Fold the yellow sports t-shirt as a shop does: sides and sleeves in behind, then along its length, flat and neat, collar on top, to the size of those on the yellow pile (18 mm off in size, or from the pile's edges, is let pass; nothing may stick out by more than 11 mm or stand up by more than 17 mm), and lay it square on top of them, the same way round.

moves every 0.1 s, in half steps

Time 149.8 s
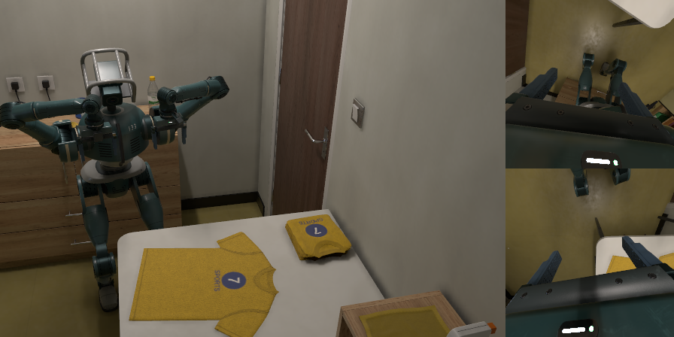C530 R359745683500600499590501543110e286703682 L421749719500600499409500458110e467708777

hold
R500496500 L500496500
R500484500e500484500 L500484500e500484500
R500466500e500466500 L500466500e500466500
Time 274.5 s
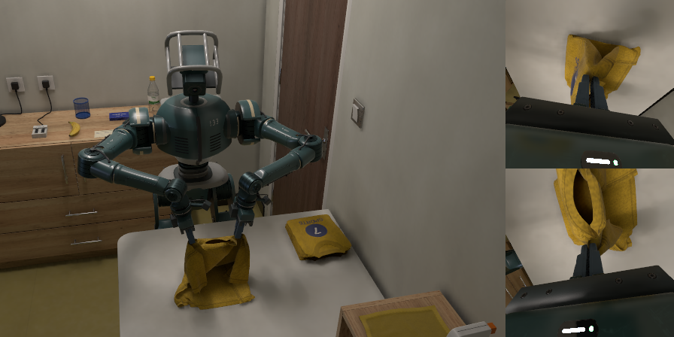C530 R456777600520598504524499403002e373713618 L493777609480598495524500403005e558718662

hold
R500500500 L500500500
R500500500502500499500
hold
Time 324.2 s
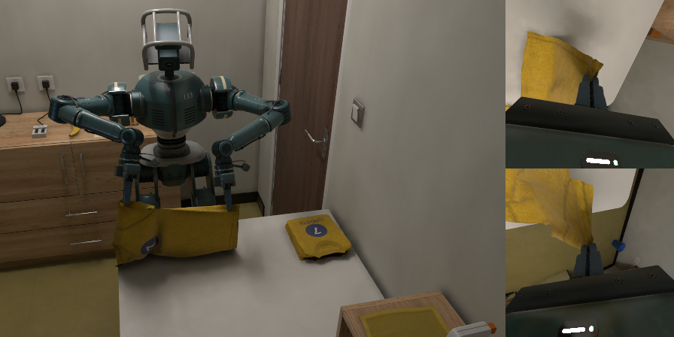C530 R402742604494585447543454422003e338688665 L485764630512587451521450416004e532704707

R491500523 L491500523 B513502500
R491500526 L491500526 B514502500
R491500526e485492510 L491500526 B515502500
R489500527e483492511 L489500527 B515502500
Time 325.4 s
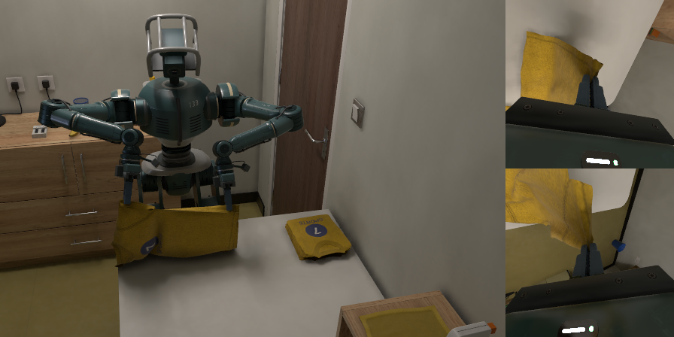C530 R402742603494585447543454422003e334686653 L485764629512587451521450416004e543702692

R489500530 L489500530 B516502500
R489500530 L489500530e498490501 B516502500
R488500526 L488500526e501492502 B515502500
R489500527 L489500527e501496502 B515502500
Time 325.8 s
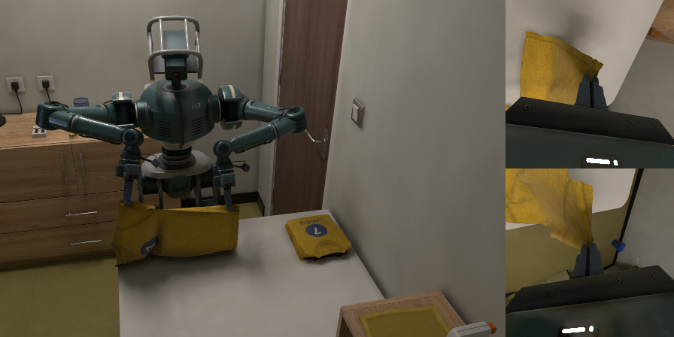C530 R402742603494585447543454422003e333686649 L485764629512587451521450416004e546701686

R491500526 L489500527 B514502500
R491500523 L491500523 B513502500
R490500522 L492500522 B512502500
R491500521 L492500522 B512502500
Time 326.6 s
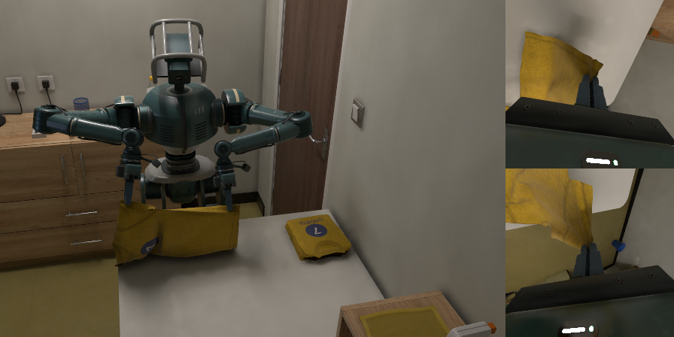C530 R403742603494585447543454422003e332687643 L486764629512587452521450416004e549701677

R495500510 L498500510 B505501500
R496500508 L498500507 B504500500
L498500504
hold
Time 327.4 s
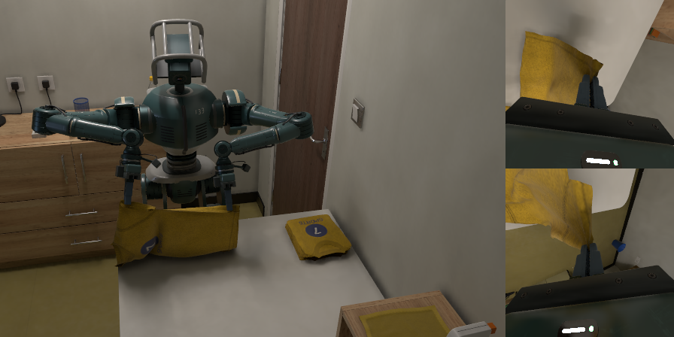C530 R403742603494585447543454422003e332687642 L485764629512587452521450416004e550701675

hold
hold
hold
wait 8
R502514487500498500500 L504516486
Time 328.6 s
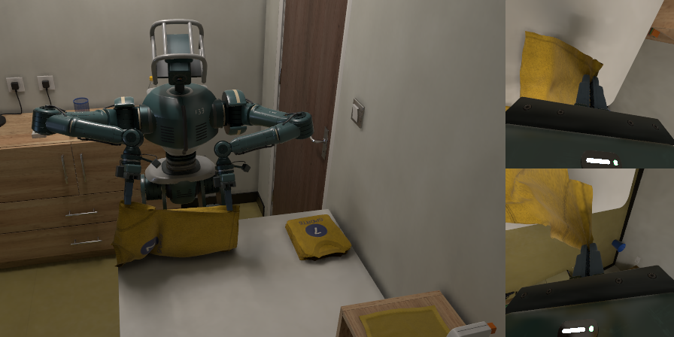C530 R403743603494585447543454422003e332687642 L485764629512587452521450416004e550701675

R505528475499498498500 L507530474497500500500
R506536466499498498500 L507538465
R507532465497496497500 L507536465497500500500
R506532466 L509534467
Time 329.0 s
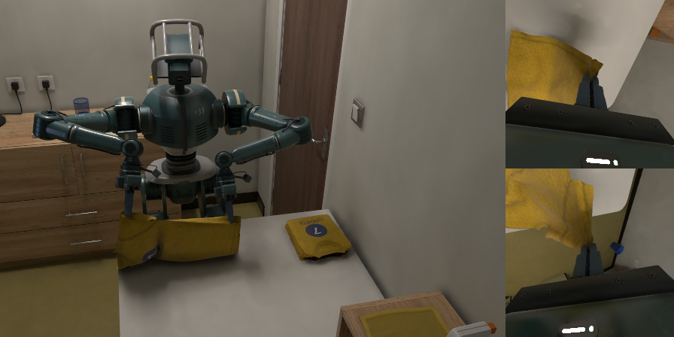C530 R404750596497584446544453424003e333691640 L487772621513586450521449417004e549706673

R506534466500496497500 L507534468497500500500
R507534465500496497500 L509534467496500498500
R507534465497496497500 L509534467
R507536465 L509534467497500500500
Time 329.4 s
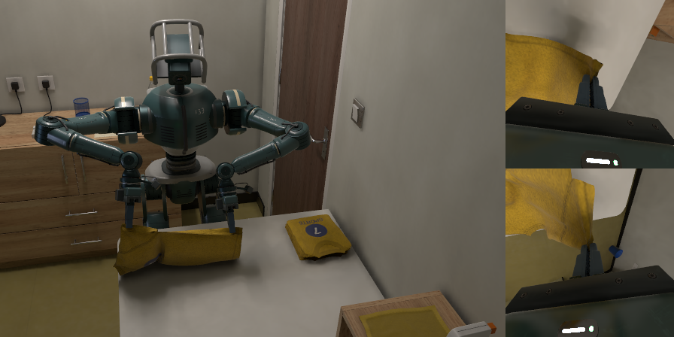C530 R406757588500584446545452425003e335694637 L489779614513585449521447418004e547710671

R509536464499496498500 L507534468
R507534462500496497500 L507534468497500500500
R506536461497496497500e515512487 L509534467497500500500
R507538462497496497500 L509532467
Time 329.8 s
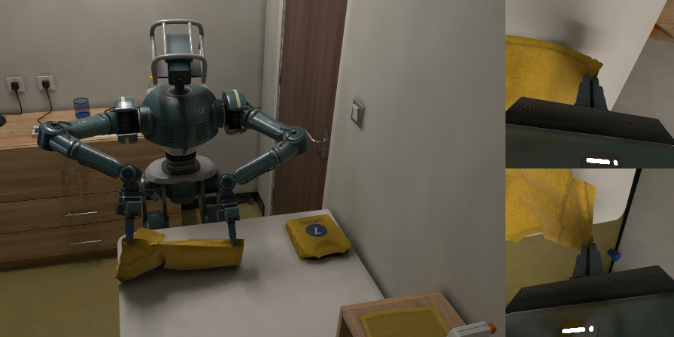C530 R408765580503584445546450427003e338698635 L490787607513584447521446419004e545714670

R510534463 L510532468497500500500
R509536461500498497500 L510534468496500498500e488512489
R508536459497496497500 L507534468
R508536459497496497500 L507532465497500500500
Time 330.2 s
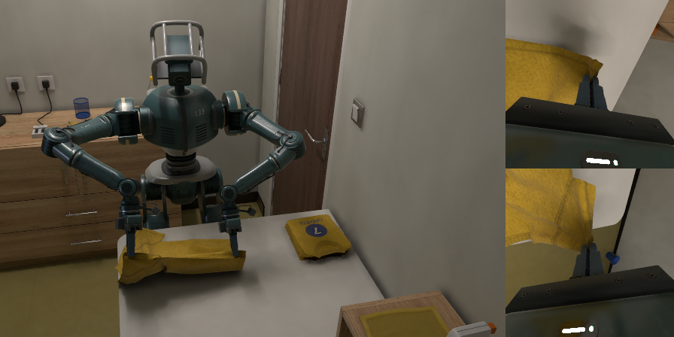C530 R410773572505583445547449428003e342702632 L492794600514583446520444419004e543718667

R509536458497494497500e521514485 L509532464497500500500
R511538454499494496500 L512536464496500498500
R510540453498496494500 L509536464496500498500
R510542453496496495500 L509536464494500500500
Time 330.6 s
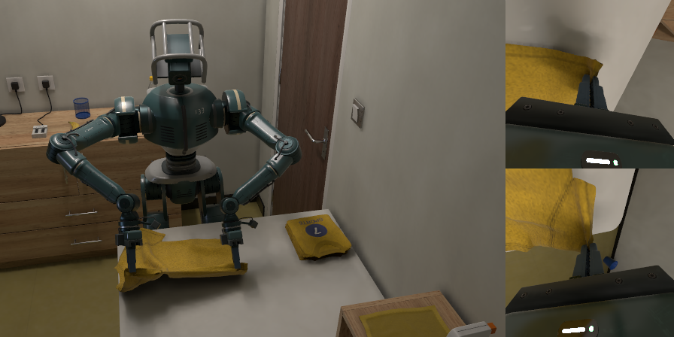C530 R412781562510582444548447430003e346706628 L494802592514582444520442421004e539722665

R513540453496494495500 L510532463494500500500
R513538453497494497500 L510532465
R511538454499494496500 L508530469496500498500
R509538458498494494500 L505526472
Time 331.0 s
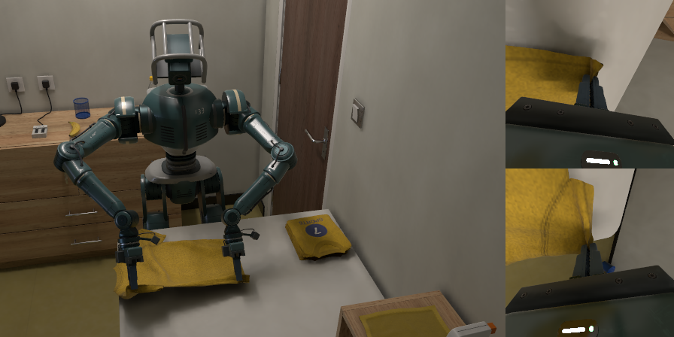C530 R415790552515581444549445433003e352712625 L496808585515580442519440423004e535727663

R507538462 L506520476496500498500
R507538465497496497500 L506516479
R509538467 L506514482497500500500
R507538468499498498500 L504512483497500500500
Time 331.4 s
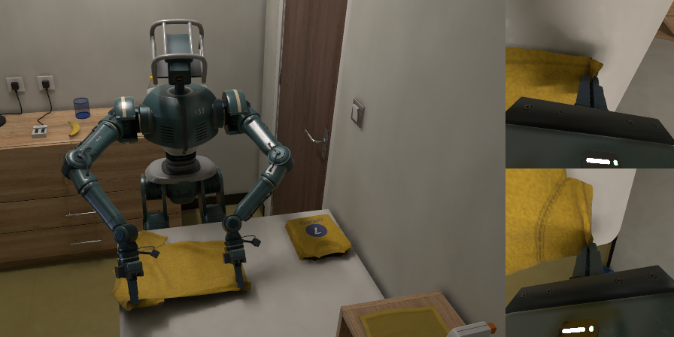C530 R417798545518580444549443434003e359719623 L497812581515579440519438424004e532730662

R508538469497498500500 L504512483497500500500
R507538471496498498500 L504510483497500500500
R505536472 L504508486
R504536473499498498500 L501508489497500500500
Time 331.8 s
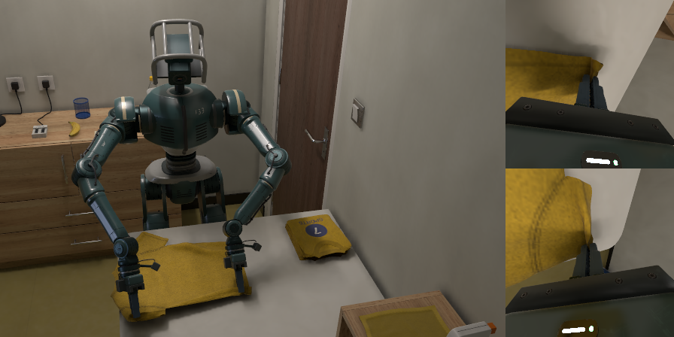C530 R418806539520579443549441436003e366726623 L498814577515578439519437425004e530732661

R505536475499498498500 L502506490
R505538478499498498500 L502504493
R506534479 L503502495499500498500
R502522487499500498500
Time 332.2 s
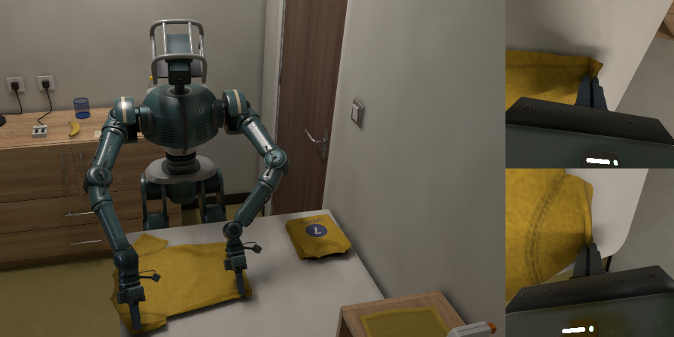C530 R419814534521579443550441437003e374734623 L498815576516577438518436425004e529733661

R500508494
L500500500
hold
hold
R500492494496500501500 L502498490497500500500
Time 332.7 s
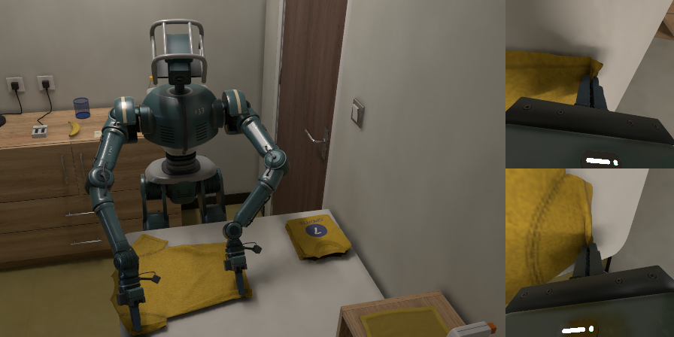C530 R419814534522579442549440437003e375736624 L498815576516577438518436425004e529734660

R502484487493502501500 L504496481494500500500
R503482482492504499500 L506496476494500500500
R504482483492504499500 L506496476494500500500
R503480485492504499500 L506496476494500500500
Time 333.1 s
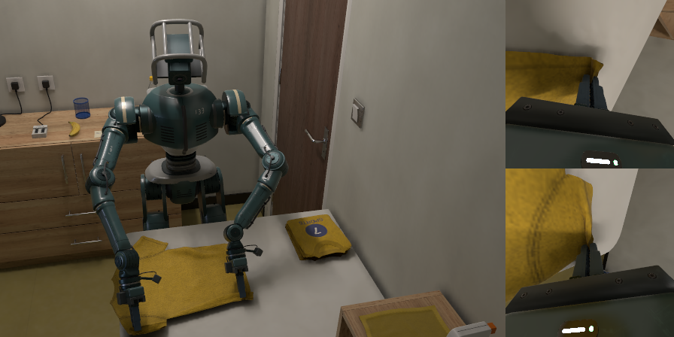C530 R420811531521576438548437439003e376734623 L499814571516575435518433428004e527734660

R503480485490504501500 L506496479494500500500
R504480483490504501500 L506496479494500500500
R506478485493504501500 L505496478494502500500
R503478485493504501500 L505494478496500498500
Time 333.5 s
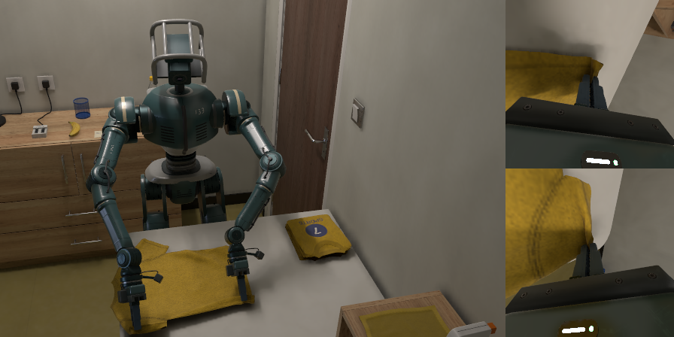C530 R421806528519572433546433442003e377732623 L500814567516572432518431430004e525735659

R501478486494504500500 L506494479
R503476485494504500500 L506494479497500500500
R503474485493504501500e510482497 L506492479
R503474485e510484497 L506492479497500500500
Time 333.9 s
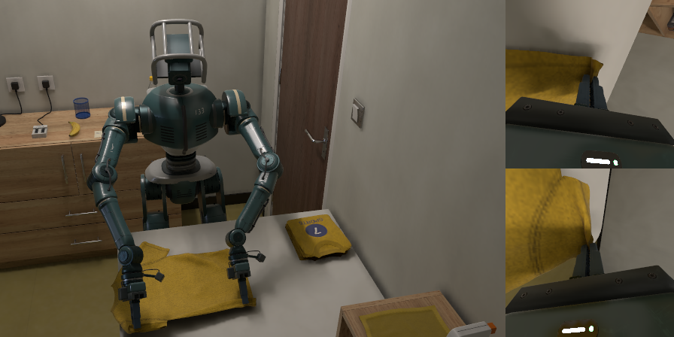C530 R421801525516568429545431443003e379730622 L501812562516571431517429431004e522736658

R504472486494502500500 L505490478
R503472485494502500500 L503492479496500498500
R501474486494502500500 L504490481
R502482490496502501500 L504496489
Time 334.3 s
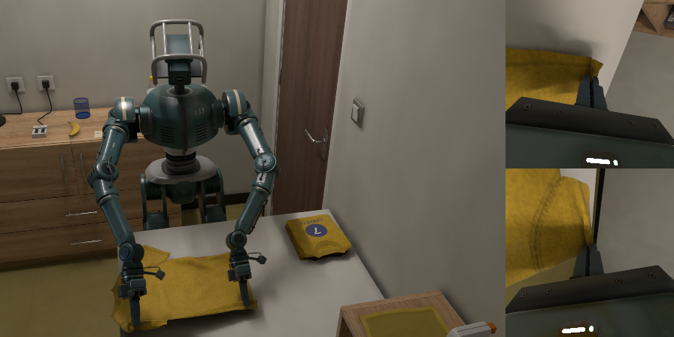C530 R422796522516566426544428445003e380728621 L502811558517569430517428433004e519736657

hold
hold
hold
hold
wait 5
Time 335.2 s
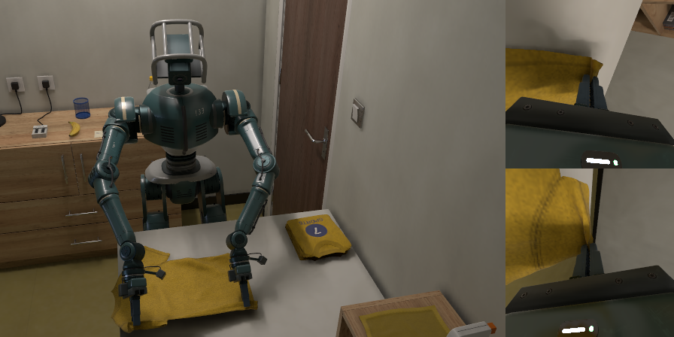C530 R422795521515565426544428446003e380727621 L502810557517569430517428433004e519736657

R494486521502500499500 L498494507
R489474543504498499500 L497488515503500500500
R487472553507498499500 L497486518
R489480552507498499500 L497490518504498499500
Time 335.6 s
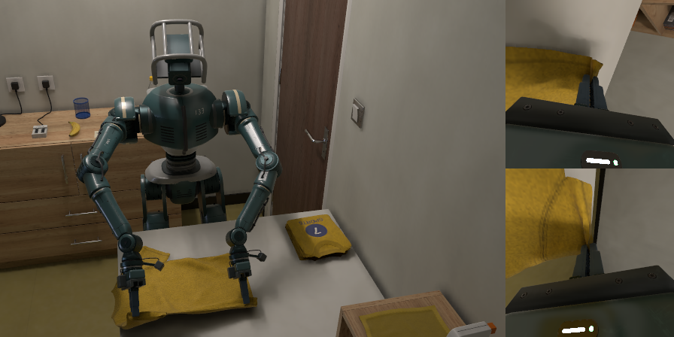C530 R421791527516567427544429445003e370720621 L502809559517570430517429432004e522734657

R490488550507498499500 L496496517
R489494552 L496498517503500500500
R489498552506498500500 L496498519504500502500e513486502
R489500549506498500500 L496498519
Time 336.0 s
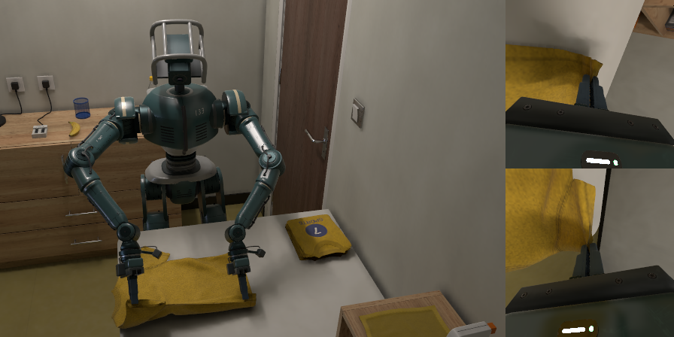C530 R418789539517570431545432442003e360716623 L501808564517572432517430430004e525732658

R489498549506498500500 L496500519503500500500
R487500550506498500500 L496502519503500500500
R487504550506498500500 L496500519503500500500
R487512553506498500500 L496502519504500502500
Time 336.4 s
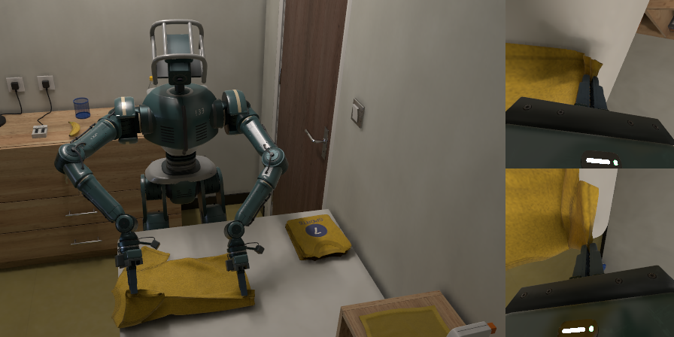C530 R415789550518573434546434440003e352714625 L500808568517573434517432429004e527731659

R487520556507496499500 L496506519
R487526556507496499500 L496508519503500500500
R487530550506496500500e478506511 L496510517503500500500
R489532546506496500500e484508509 L497510515503500500500
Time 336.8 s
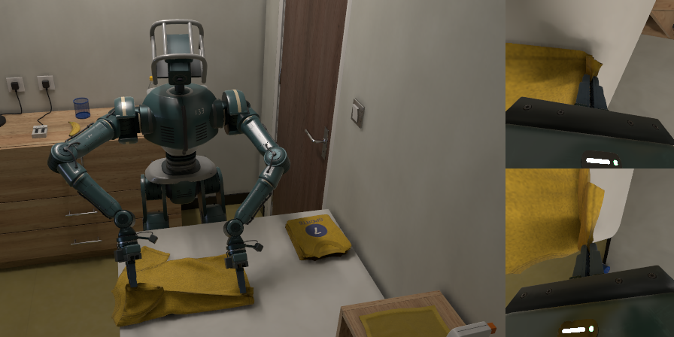C530 R412794561519575437547437439003e345715628 L499809572516575436518434427004e529730660

R491532542504496499500e482510510 L499510514503500500500
R490532537504498499500 L498510513
R491532533 L496510511
R492536531503498500500 L498510510501500502500
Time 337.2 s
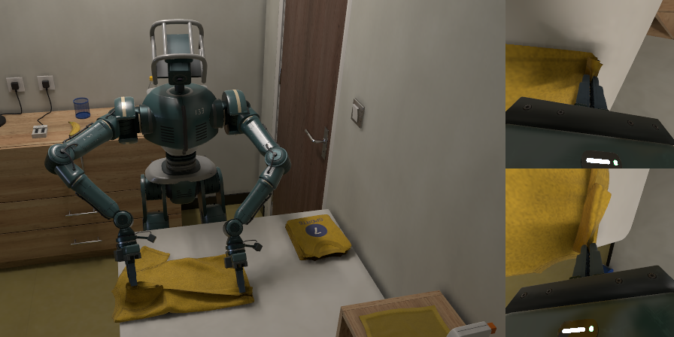C530 R410801569521577440548438438003e342718630 L498811575516576437518435426004e530731660

R493538529503498500500 L499510508
R492540528504498502500 L498510507
R494542524 L498510504502500499500
R494540518503498500500 L498510504
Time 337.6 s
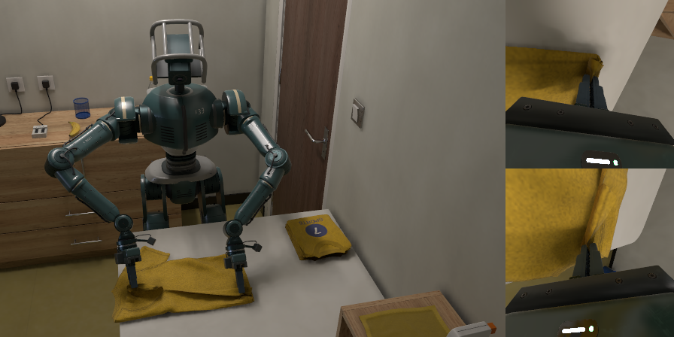C530 R409809575521578442549440437003e341723632 L498813576515576437518435426004e530732661

R496526511
hold
R500500500
hold
hold
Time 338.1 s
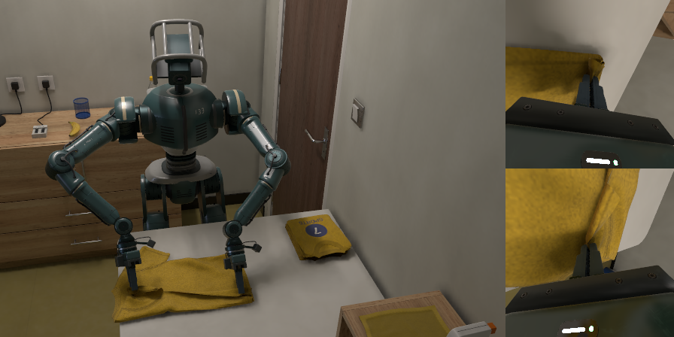C530 R409813577522579443549440437003e341725632 L498814576516576438518436426004e529733661

R500508503503500503500 L501506502504498502500
R500516506505502503510 L501510502508498504510
R500514506505502503506 L500508503507500502506
R498506504504500505511 L498500501504500502511
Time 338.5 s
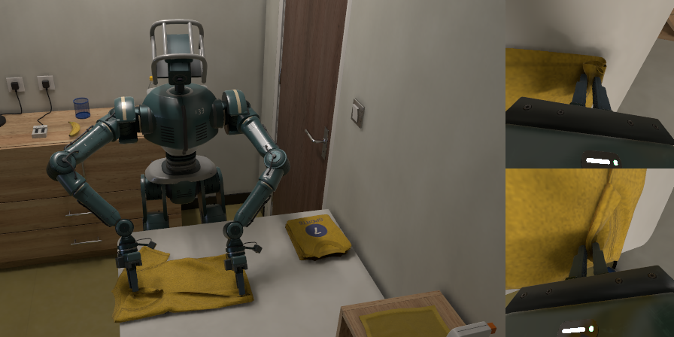C530 R408815577520581444550443435012e342725631 L498815577515579440519439423012e529733660

R498498501503500503500
R500494500503500500513 L500496500503500500514
R501494502503500500500 L498496501504500502500
R500494503503500503505 L500494503504500502505
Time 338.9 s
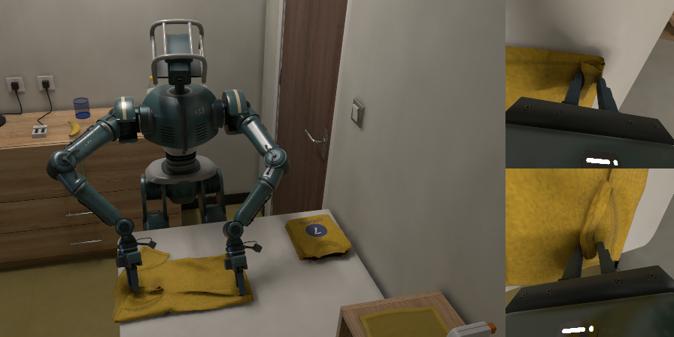C530 R408814578519582446551445434027e343724631 L498815577514581443520441422027e529732660

R500492506505502503500 L500490506504500502500
R500486506507502505504e509480492 L498486507507500502504
R498482510508502504500e503470495 L498482510510500502500
R496478514508500504504e500474497 L498480513510500502504
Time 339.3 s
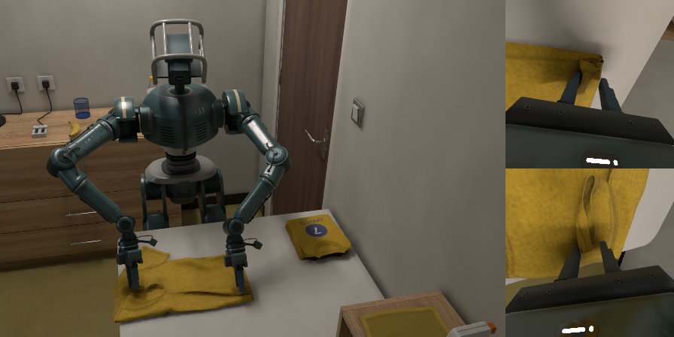C530 R408812579516585449551449431036e344720630 L497812578513583446521444420035e530729660

R496476517510502505500 L496476517510500502500
R497474518510502505500 L494474518510500502500
R498472520510508502500 L494472521513500502500
R497470521512514498500 L494472521514500504500
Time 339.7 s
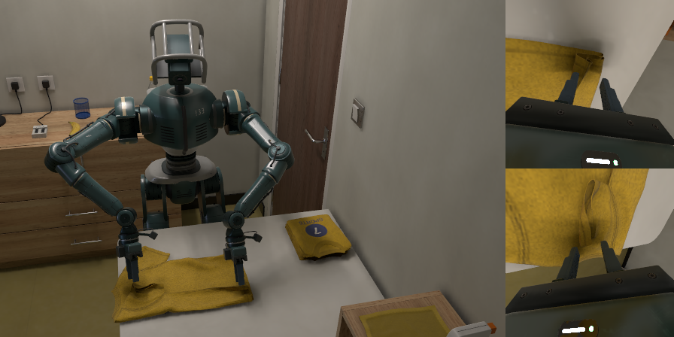C530 R407807582513588455552455427040e343715630 L496807582512587452521450416039e532725660

R498468523513518497500 L491468523514500504500
R499466524514518498500 L491466526513498502500
R500464528514516498500 L489464530515498503500e506468500
R500462531515518496500 L489462530515500503500
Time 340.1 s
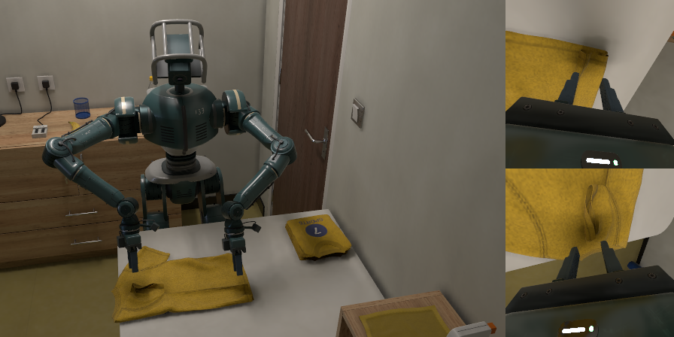C530 R407800587509592462541462417040e341710631 L494800587510591461523459411039e534720661

R501458533515518496500 L487458534514500504500
R503458534514518498500 L484458537514500504500
R504454536513516497500 L484452537514500504500
R503456537513516497500 L486456536513500502500
